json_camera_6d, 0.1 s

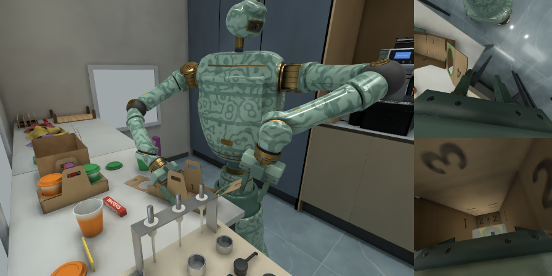R -88 201 763, 68 70 -19, 51 -27 82, 96. L 131 162 618, -21 88 42, 84 38 -39, 46. Base. Camera 456, 1 -95 -32
{"right": {"position": [-0.088, 0.201, 0.763], "rotation": [-0.520, 0.657, 0.546, 0.511, -0.273, 0.815], "gripper": 0.096}, "left": {"position": [0.131, 0.162, 0.618], "rotation": [0.504, -0.268, 0.821, 0.838, 0.383, -0.390], "gripper": 0.046}, "base": [0.000, 0.000, 0.000]}

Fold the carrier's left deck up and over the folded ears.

{"right": {"position": [-0.086, 0.206, 0.766], "rotation": [-0.500, 0.673, 0.545, 0.509, -0.281, 0.814], "gripper": 0.096}, "left": {"position": [0.098, 0.128, 0.628], "rotation": [0.511, -0.262, 0.818, 0.801, 0.489, -0.344], "gripper": 0.054}, "base": [0.000, 0.000, 0.000]}
